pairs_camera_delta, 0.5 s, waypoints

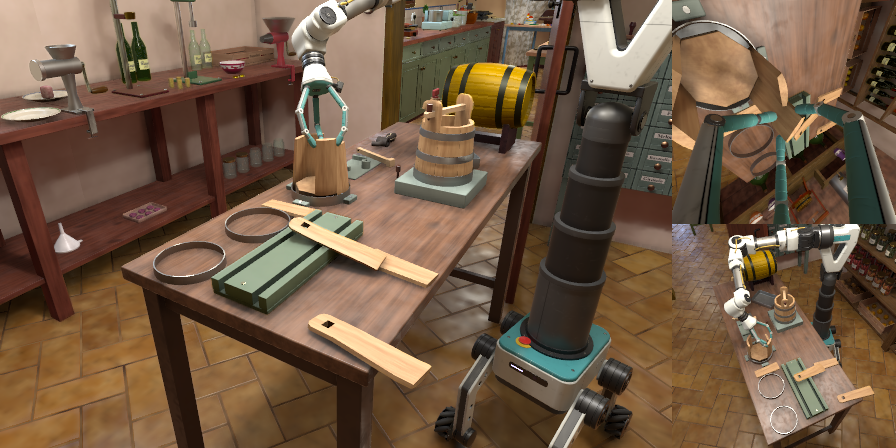R -28 -199 1181, 14 98 -16, 18 -19 -97, 40, tips 0 -19 197, 29 9 199, -28 10 199. Base. Camera 517, 0 -89 -45

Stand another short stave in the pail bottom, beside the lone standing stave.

position x=-2 y=-3 z=+8 rotation rx=+0.0 ry=+0.0 rz=-0.2 grip=-15 thumb thumb_x=+0 thumb_y=+0 thumb_z=+0 index index_x=-15 index_y=-1 index_z=-3 middle middle_x=+15 middle_y=-2 middle_z=-3 | base forward=+0 left=+0 turn_left=+0.0
